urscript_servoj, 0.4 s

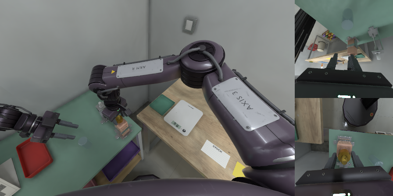R joints 99 -10 -108 76 -72 13 124, 436 120 121, 0 0 -100, -80 60 0, 47. L joints -43 80 38 112 -72 35 20, 360 304 167, 3 -72 -70, 100 3 0, 40. Torso joints 821. Base. Camera 132 -2 647, 63 -5 -77, -8 -100 0
servoj([1.7326, -0.1804, -1.8909, 1.3231, -1.2619, 0.2354, 2.1601]) # right
rq_move(147) # right
servoj([-0.7515, 1.3999, 0.6625, 1.9486, -1.2645, 0.6074, 0.3576]) # left
rq_move(163) # left
set_torso([0.821])
set_base([0.000, 0.000, 0.0000])

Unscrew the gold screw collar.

servoj([1.7213, -0.1782, -1.8814, 1.3179, -1.2745, 0.2234, 2.5584]) # right
rq_move(239) # right
servoj([-0.7530, 1.4009, 0.6592, 1.9476, -1.2604, 0.6067, 0.3565]) # left
set_torso([0.822])
set_base([0.000, 0.000, 0.0001])
